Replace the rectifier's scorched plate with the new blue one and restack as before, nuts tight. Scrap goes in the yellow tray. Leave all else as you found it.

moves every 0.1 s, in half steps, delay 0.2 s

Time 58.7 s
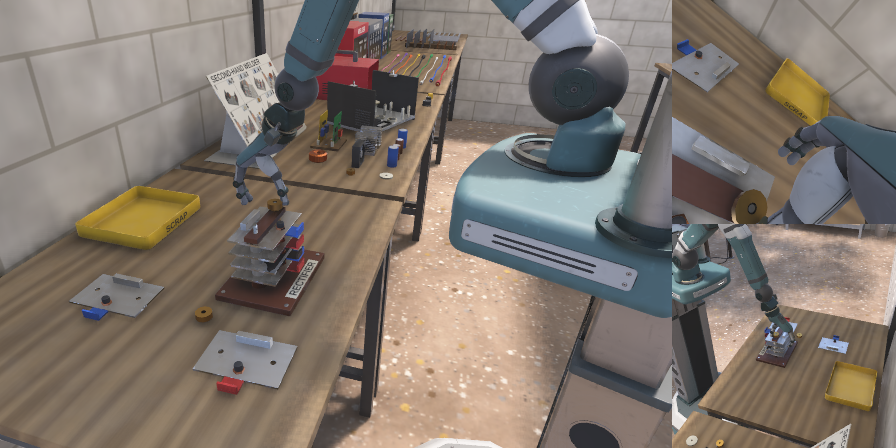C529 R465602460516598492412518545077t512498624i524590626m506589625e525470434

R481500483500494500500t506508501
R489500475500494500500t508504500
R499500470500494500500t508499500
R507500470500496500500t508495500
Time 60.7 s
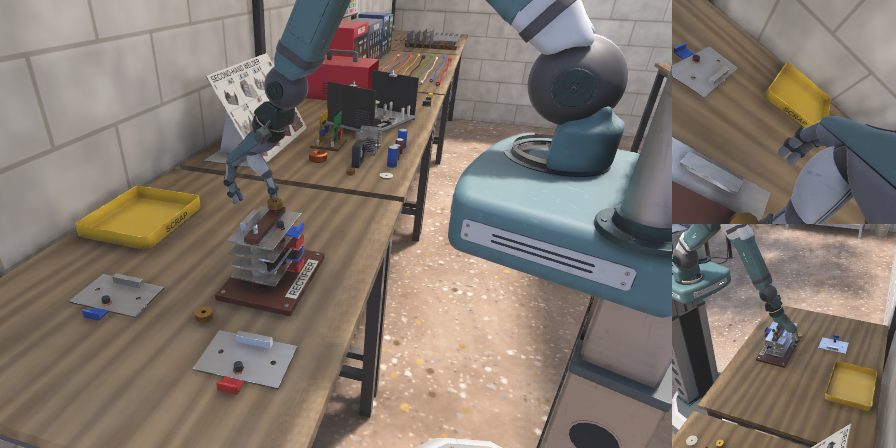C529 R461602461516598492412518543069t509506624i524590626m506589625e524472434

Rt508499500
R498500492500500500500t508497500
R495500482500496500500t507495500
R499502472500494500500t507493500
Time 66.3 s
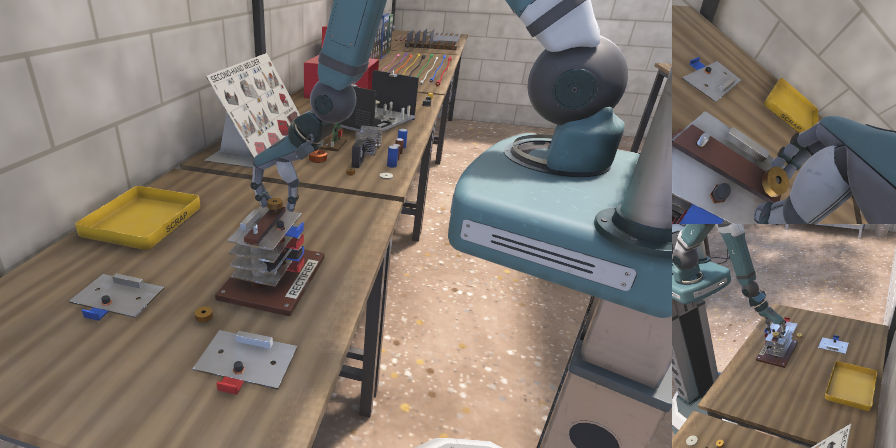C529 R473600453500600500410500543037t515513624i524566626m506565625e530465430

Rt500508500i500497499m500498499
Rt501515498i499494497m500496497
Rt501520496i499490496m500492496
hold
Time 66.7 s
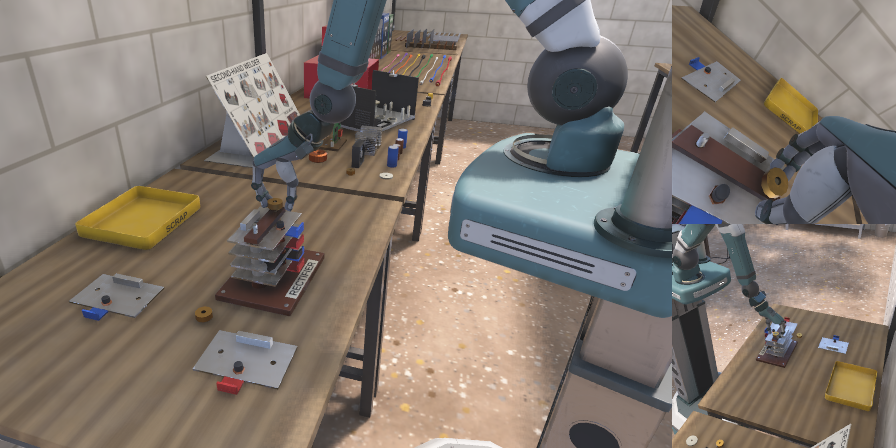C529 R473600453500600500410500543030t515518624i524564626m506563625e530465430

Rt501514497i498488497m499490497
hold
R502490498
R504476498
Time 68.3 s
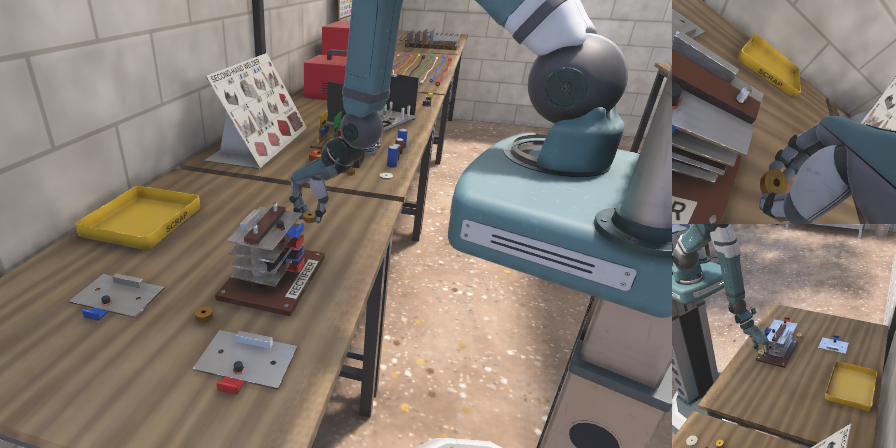C529 R489617470500600499420500560021t516524624i524560625m506559625e527476445

R506552506
R504536502
R502520502t500514497i498492498m500495498
hold
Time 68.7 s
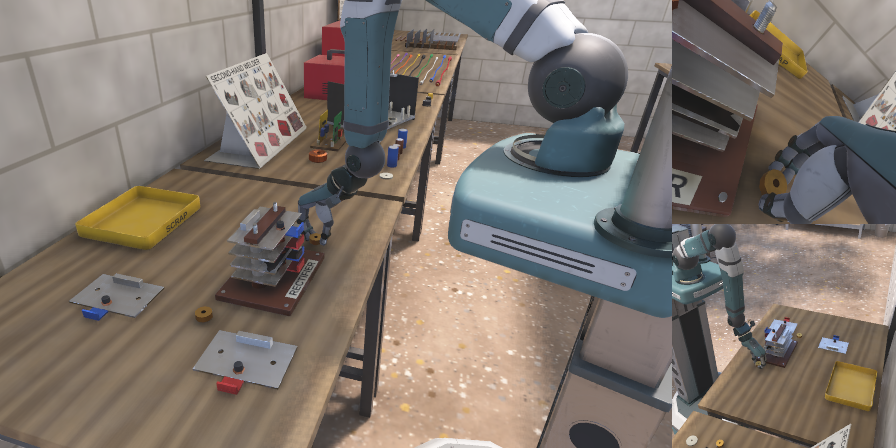C529 R491631472500600500422500563021t516523624i524560625m506558625e521490453

R500502500i498491497
Rt501515497m499493498
R500502500500500500500t501513497m499494498
Rt501507499i499496499m500497499
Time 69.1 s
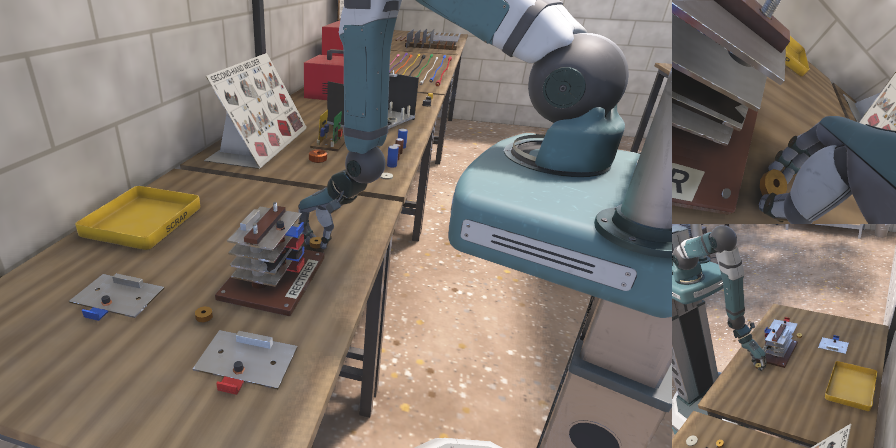C529 R491633472500600500422500563021t515523624i524560626m507559625e520492454

Rt501500500i500501500m501501500
Rt500498500i500503500m501503500
Rt500496500i500504500m500505500
Rt500491500i501515500m500516500
Rt500493500i500513500m499513500
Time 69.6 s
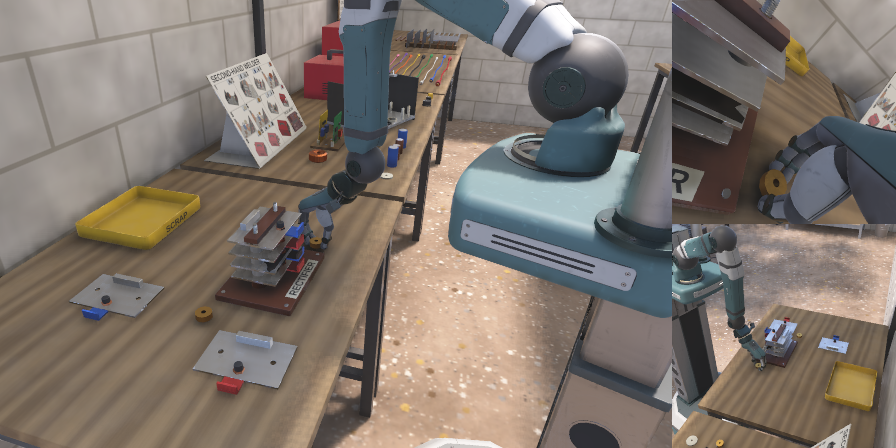C529 R491633472500600500422500563025t516521624i524562626m507560625e520492454

Rt500499500i499512499
Rt500504500i499503499
R500490500i500499500
R500474500
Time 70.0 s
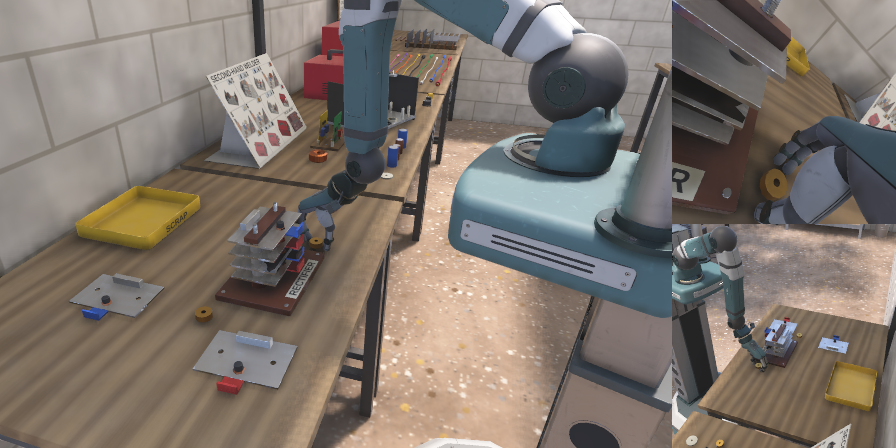C529 R491633472500600500422500563045t515515624i524575626m506574625e520492454

R496450496500498500500
R489428487500496500500
R477412477500492500500
R466406464500488500500
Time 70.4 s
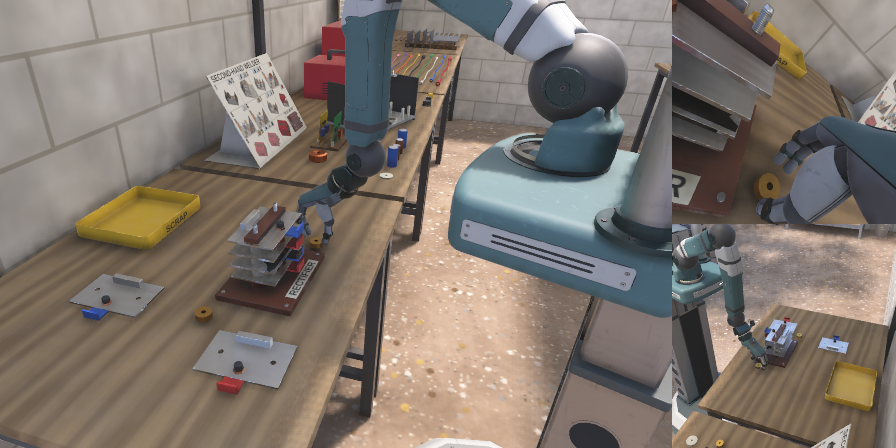C529 R491628472500600500422500562041t516519624i524575626m506574625e522487452

R460404456502484500500
R456404452502484502500
R456414452500484502500
R456430452500484500500
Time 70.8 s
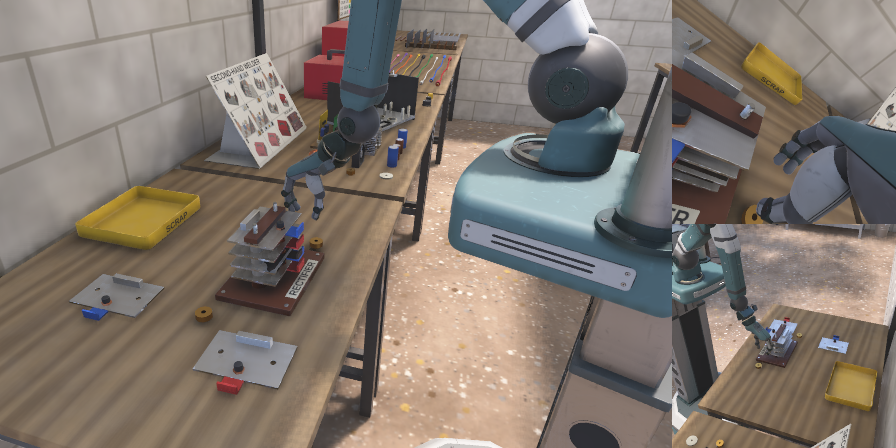C529 R485609465500600500417500556041t516519624i524574626m506574625e529471441

R458458456500486502500
R464488462500488502500
R475520475
R489544487
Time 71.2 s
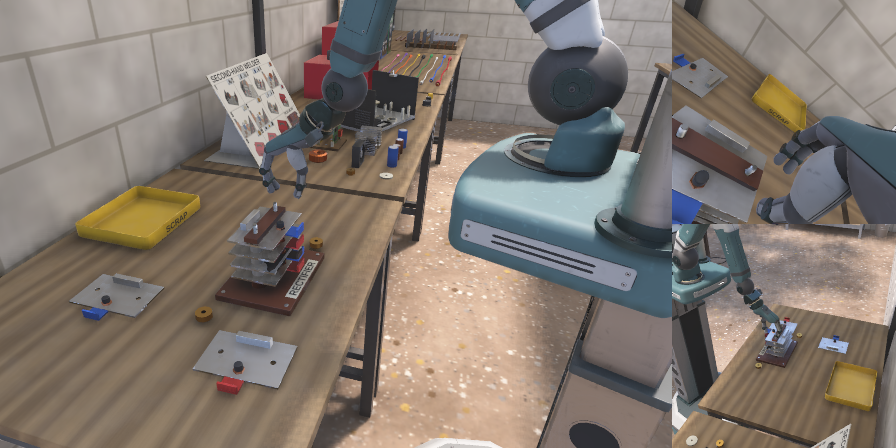C529 R476594456498600501411498546041t516519624i524574626m506574625e535461430

R496550496
R500542498
R500526498
hold
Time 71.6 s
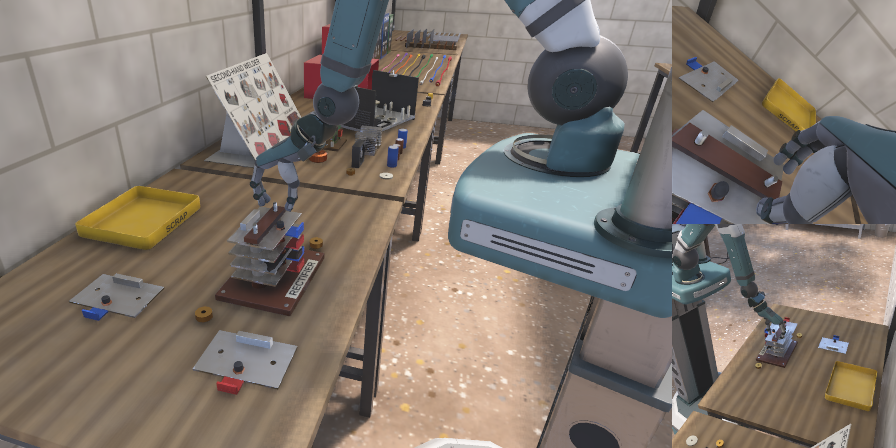C529 R473601453498600501410498544041t516519624i524574626m506574625e529466431

R500506500t500501500
hold
Ri500498500m500499500
Rt500505500i500494500m500495500
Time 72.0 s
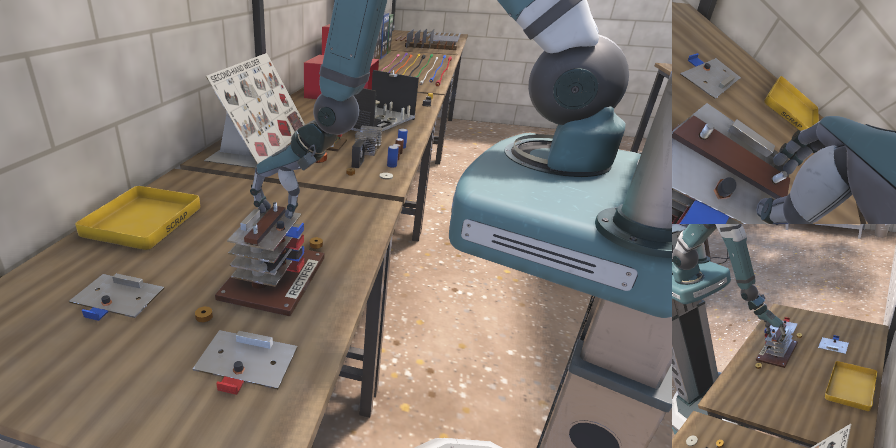C529 R473604453498600501410498544041t515519624i524574626m506574625e527468432

hold
Ri500493500m500495500
Rt500505500i500493500m500495500
Rt500505500i500492499m500495500
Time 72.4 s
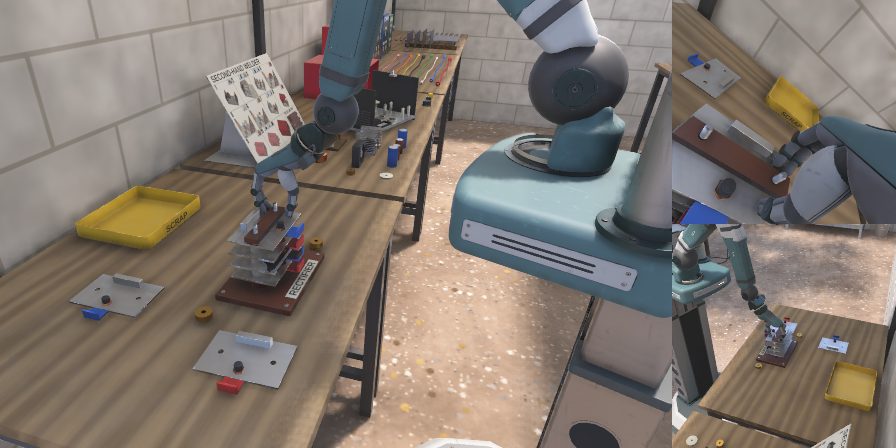C529 R473604453498600501410498544037t515519624i524572626m506571625e527468432

Rt500505500i500491499m500495500
Rt500506500i500493500m500500499
R502508500t500506500i500499500
Rt500507499
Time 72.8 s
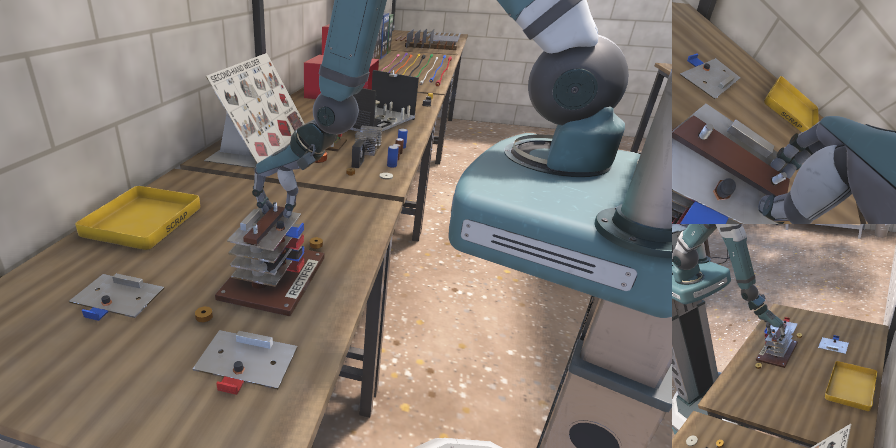C529 R473604453498600501410498544029t515522625i524564626m506567626e527468432

Rt500507499
Rt500507499
Rt501502500i500497499
Rt501509498i499493498m500496499
Rt502516495i498490497m500492497
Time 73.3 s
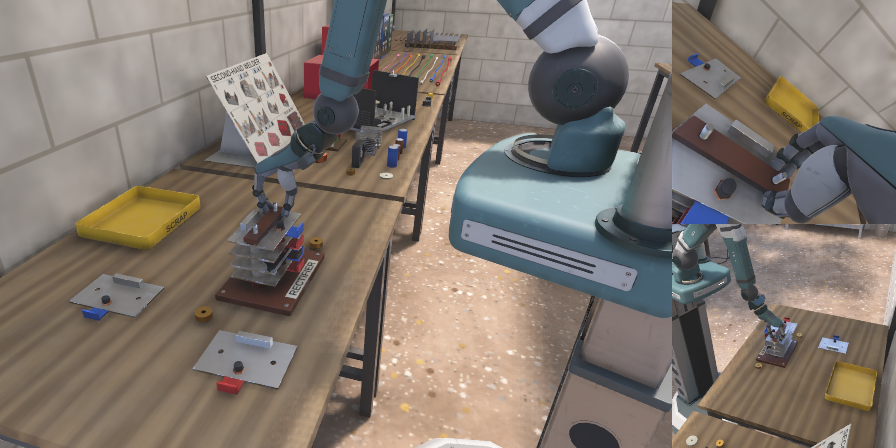C529 R473604453498600501410498544024t515527624i524565626m506568625e527468432

Rt502520494i498489497m500491497
Ri498489497
R500504500
R500502498502498500500
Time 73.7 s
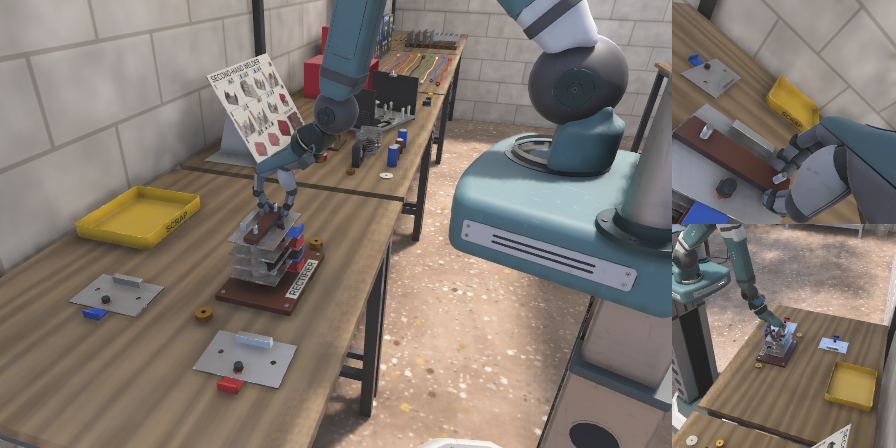C529 R473604453498600501410498544022t514529624i524563625m506567625e527468432

R500494498
R500484498
R500476500
R502472500
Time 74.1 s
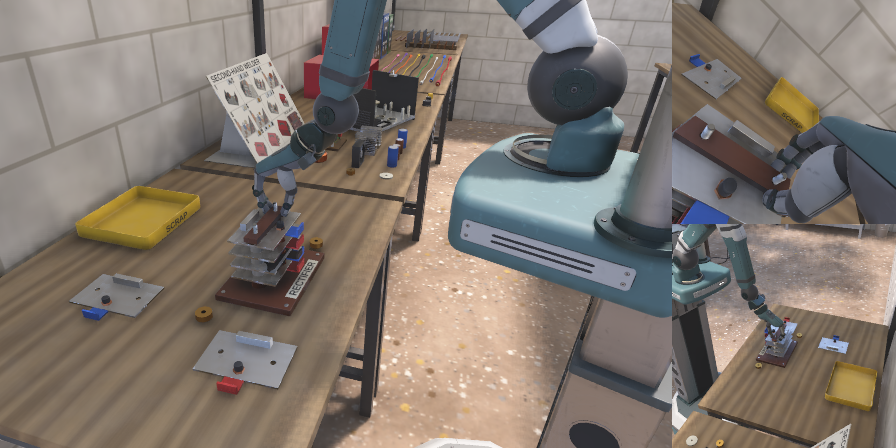C529 R473603453498600501410498543021t514529624i523563626m507566625e527468431

R502470500
R500470500
R502470504500502500500
R504468510500504500500
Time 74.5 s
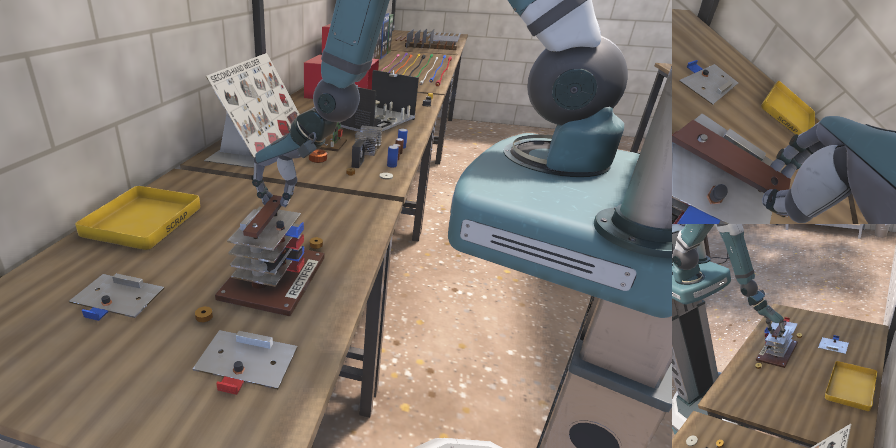C529 R473598453498600501410497543021t514529624i523563626m507566625e531464429

R507472528500508500500
R514482551500514500500
R520492577500518500500
R527498599500524500500
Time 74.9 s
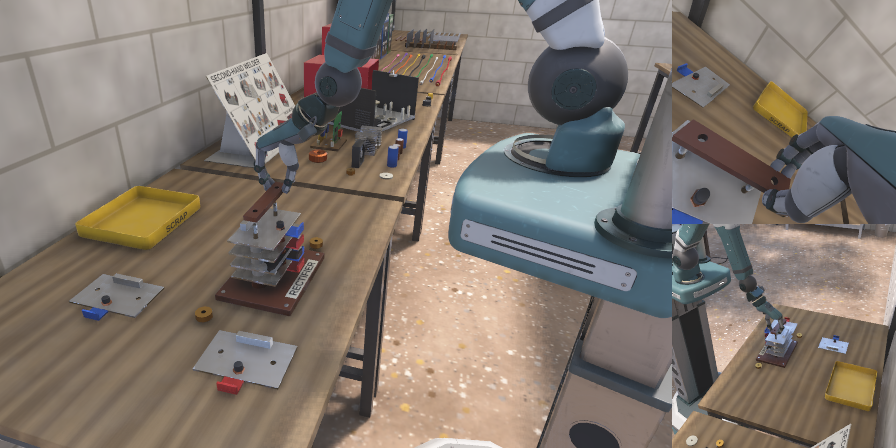C529 R474592457498600501411497546021t514529624i523563626m507566625e536461428

R533504612500526500500
R532510616500526500500
R531532608500522500500
R529556596500520500500
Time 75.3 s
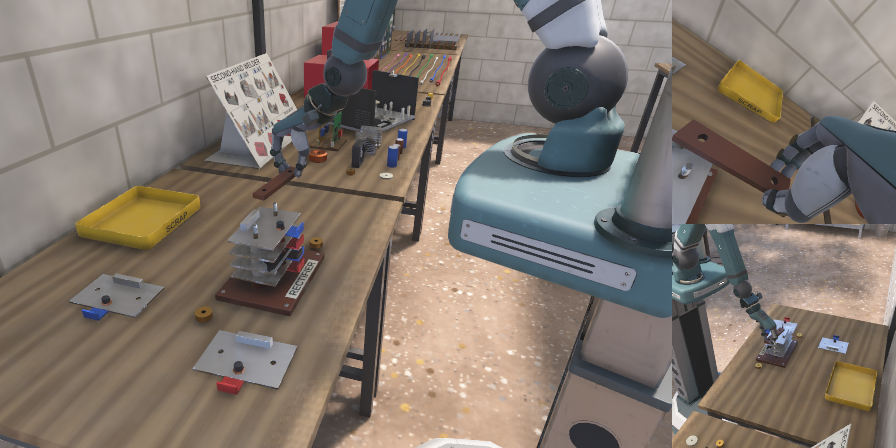C529 R479592476498600501420497560021t514529624i523563626m507566625e538461435

R524582577500516500500
R517600557502510500500
R512610537502506500500
R509612526502504500500
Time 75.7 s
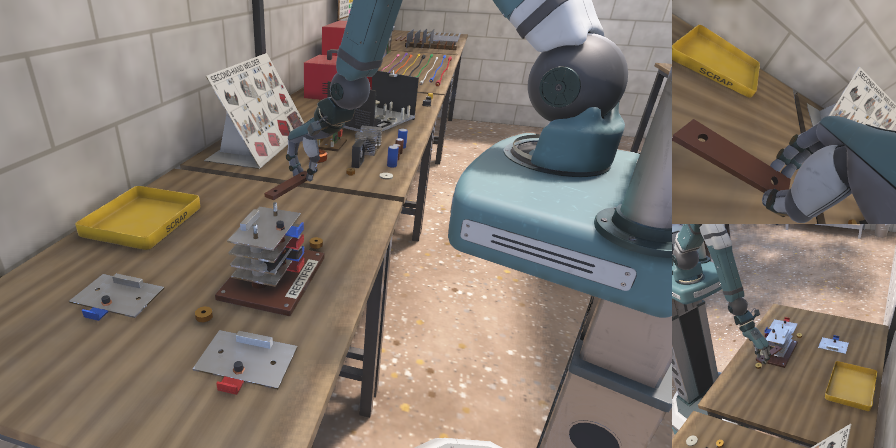C529 R484604494498600501429498571021t514529624i523563626m507566625e536470448

R507600518
R506582510500502500500
R502560502
R500542500
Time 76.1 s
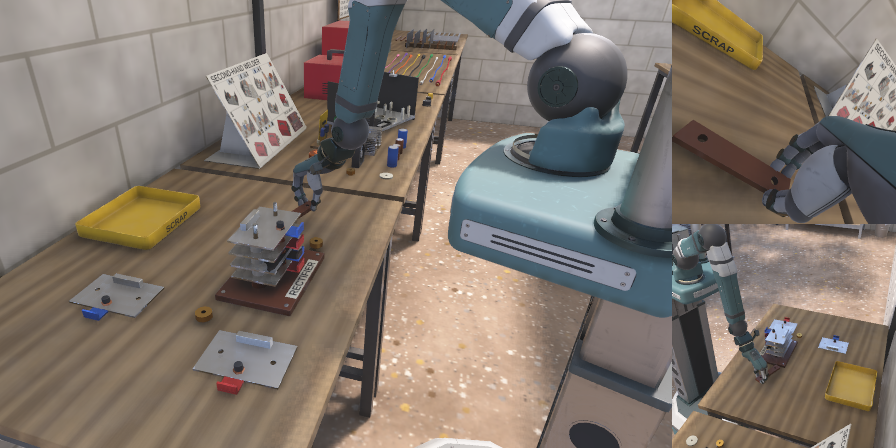C529 R486626499499600502431498572021t514529624i523563626m507566625e528488460

R500524498
hold
hold
Rt502513496i499492497m500495498
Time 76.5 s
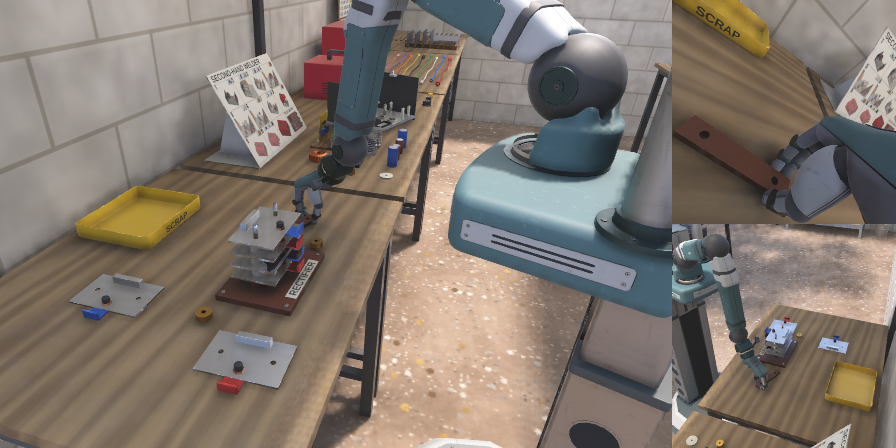C529 R486633499498600501431498573021t514529624i523563626m507566625e525496463

Rt501504499i500498499m500498499
Rt500499500i500501500m500501500
Rt500497500i500503500m500503500
Rt500494500i499506500m500505500
Rt501492501i500509500m500507500
